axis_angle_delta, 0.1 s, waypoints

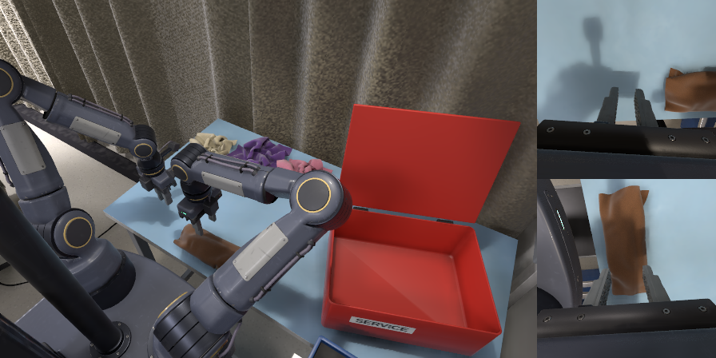R 305 -12 131, 1 -1 -100, 100 1 1, 44. L 336 182 83, 3 -3 -100, -10 -99 3, 22. Base. Camera -66 -451 868, 59 38 -72, 54 -84 0

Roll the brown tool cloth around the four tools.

right position: -0.3 0.0 -0.9; rotation: 0.59 0.51 -0.63 0.7; gripper: 6.5
left position: 0.1 0.5 0.0; rotation: -0.30 -0.30 -0.90 8.8
base: 0.0 0.0 0.0
